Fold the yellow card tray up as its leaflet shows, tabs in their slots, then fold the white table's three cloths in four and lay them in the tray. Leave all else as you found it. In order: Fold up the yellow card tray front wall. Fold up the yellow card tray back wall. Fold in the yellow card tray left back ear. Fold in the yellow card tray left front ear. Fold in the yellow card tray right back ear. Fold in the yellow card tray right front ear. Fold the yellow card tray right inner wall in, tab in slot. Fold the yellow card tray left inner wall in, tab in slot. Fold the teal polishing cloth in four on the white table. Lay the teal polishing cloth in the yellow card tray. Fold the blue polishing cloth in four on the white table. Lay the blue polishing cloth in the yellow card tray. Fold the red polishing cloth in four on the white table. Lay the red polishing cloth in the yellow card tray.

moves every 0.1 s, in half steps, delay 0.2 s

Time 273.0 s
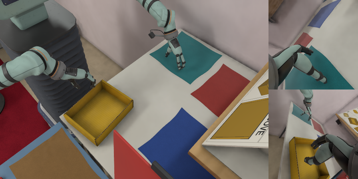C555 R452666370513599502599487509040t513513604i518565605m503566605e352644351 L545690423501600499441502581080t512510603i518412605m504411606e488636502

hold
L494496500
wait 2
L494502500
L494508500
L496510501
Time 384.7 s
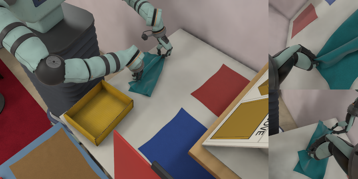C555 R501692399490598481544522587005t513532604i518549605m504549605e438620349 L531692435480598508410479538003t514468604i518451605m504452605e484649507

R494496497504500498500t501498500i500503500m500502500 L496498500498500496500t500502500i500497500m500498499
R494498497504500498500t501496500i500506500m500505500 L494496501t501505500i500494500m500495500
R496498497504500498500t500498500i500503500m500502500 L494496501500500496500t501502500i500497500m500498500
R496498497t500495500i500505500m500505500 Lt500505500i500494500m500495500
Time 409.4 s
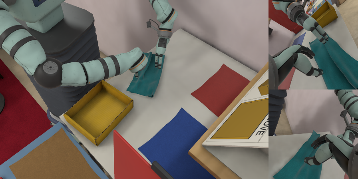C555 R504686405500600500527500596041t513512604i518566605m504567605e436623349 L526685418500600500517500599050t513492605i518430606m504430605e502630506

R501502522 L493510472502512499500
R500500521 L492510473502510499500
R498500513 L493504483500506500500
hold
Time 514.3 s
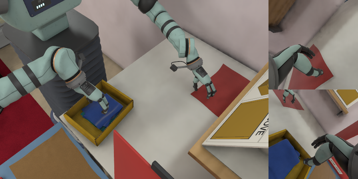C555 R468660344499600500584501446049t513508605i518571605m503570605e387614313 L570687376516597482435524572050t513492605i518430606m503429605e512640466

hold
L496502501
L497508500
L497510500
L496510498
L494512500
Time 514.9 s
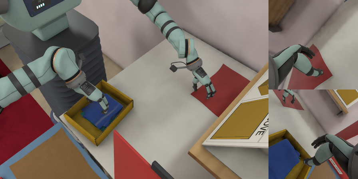C555 R468660344499600500584501446049t513508605i518571605m503570605e387614313 L570689377516597482435524572050t513492605i518430606m503429605e512640465

L496510501
L496506501
L497504500
L497502500
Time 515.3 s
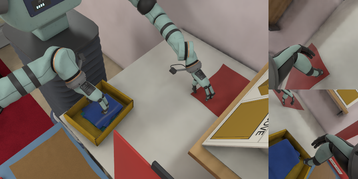C555 R468660344499600500584501446049t513508605i518571605m503570605e387614313 L570692377516597482435524572050t513492605i518430606m503429605e511641464

L496500501
L496500501
hold
hold
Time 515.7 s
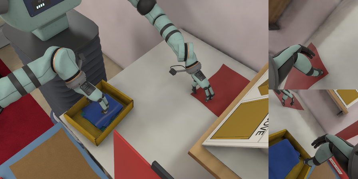C555 R468660344499600500584501446049t513508605i518571605m503570605e387614313 L570693377516597482435524572050t513492605i518430606m503429605e511641464

L493498501
L487498501
L484498500
L480498502
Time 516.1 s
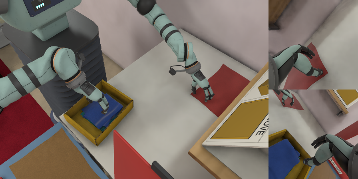C555 R468660344499600500584501446049t513508605i518571605m503570605e387614313 L570693377516597482435524572049t512491604i518430606m503429605e511641464

L473498500t501502500
L469498501
L464498502
L463498500
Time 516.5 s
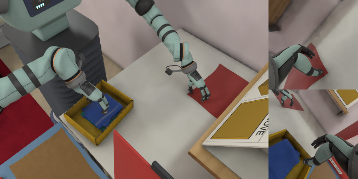C555 R468660344499600500584501446049t513508605i518571605m503570605e387614313 L566693377516597482435524572049t512491604i518430606m503429605e509643466

L462498499t501502500
L463498500
L462498502
L462498502t500502500
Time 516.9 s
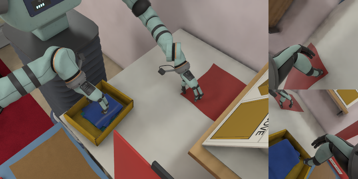C555 R468660344499600500584501446049t513508605i518571605m503570605e387614313 L558693377516597482435524572050t513492604i518430606m503429605e505647468

L463498500
L463498500
L463498500
L463498500
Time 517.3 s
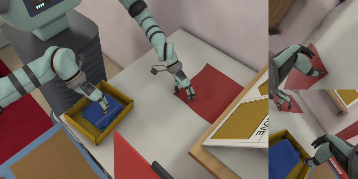C555 R468660344499600500584501446049t513508605i518571605m503570605e387614313 L551693377516597482435524572050t513492604i518430606m503429605e501651470

L463498500
L463498500
L463498500
L463498500
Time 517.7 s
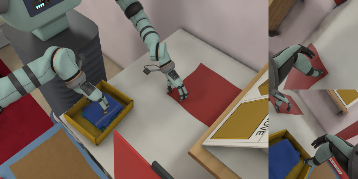C555 R468660344499600500584501446049t513508605i518571605m503570605e387614313 L543693377516597482435524572050t512492604i518430606m503429605e497654472

L463498500t501501500
L463498500
L463498500
L466498501
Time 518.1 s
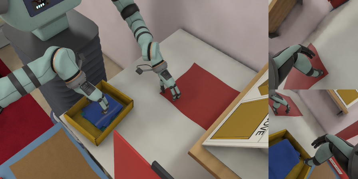C555 R468660344499600500584501446049t513508605i518571605m503570605e387614313 L535693377516597482435524572050t513492604i518430606m503429605e492657473

L466498501
L463498500
L463498500
L463498500
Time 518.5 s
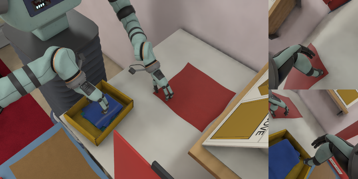C555 R468660344499600500584501446049t513508605i518571605m503570605e387614313 L528693378516597482435524572050t513492604i518430606m503429605e487659474

L463498500e487504503
L463498500
L464498502
L463498500
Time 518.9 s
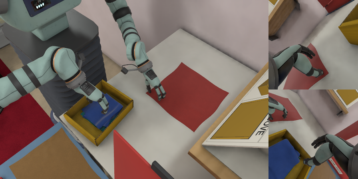C555 R468660344499600500584501446049t513508605i518571605m503570605e387614313 L520693378516597482435524572050t513493604i518430606m503429605e482661475

L463498500t500500501
L466498501
L463498500
L463498500
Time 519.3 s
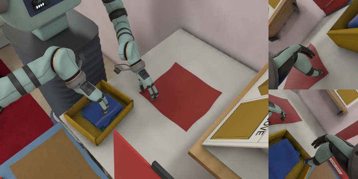C555 R468660344499600500584501446049t513508605i518571605m503570605e387614313 L513693378516597482435524572050t513492605i518430606m503429605e477663476

L463498500t500501500
L465498499t500501499
L473498500e497502503
L484498500e511498504
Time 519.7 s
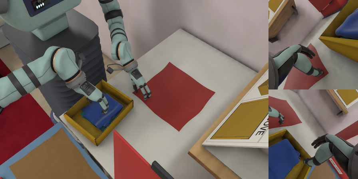C555 R468660344499600500584501446049t513508605i518571605m503570605e387614313 L505693378516597482435524572050t513492605i518430606m503429605e472664476

L493498501e511498501
hold
hold
hold
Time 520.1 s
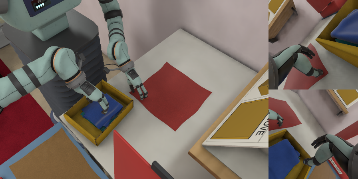C555 R468660344499600500584501446049t513508605i518571605m503570605e387614313 L503693378516597482435524572050t513492604i518430606m503429605e471664477

R506498500 L499490498
R515500502 L500484500
R520500504 L501482502
R522500504 L504482502
R532504509500502497500 L518478505501500502500
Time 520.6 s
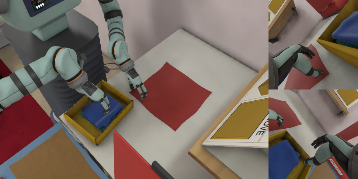C555 R470660344499600500584501446049t513508605i518571605m503570605e389615313 L503691378516597482435524572050t513492604i518430606m503429605e472664476

R542510514500504497500 L536476514504498505500
R547512517500506500500 L544474517507498505500
R550510517500506500500 L544474517505498503500
R550510517499506498500 L544474517505498503500
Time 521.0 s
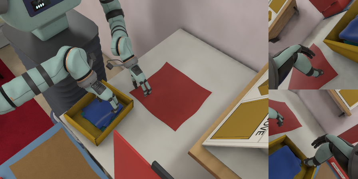C555 R478662346500600500583500444049t513508605i518571605m503570605e396617316 L508687380514598484434522572050t513492604i518430606m503429605e474664476

R547512517499506498500 L544476517507498505500e540486497
R544514520500506497500 L548486519507498505500
R543518521500504497500 L553498520504498505500
R541522522500504500500 L553504520504498505500
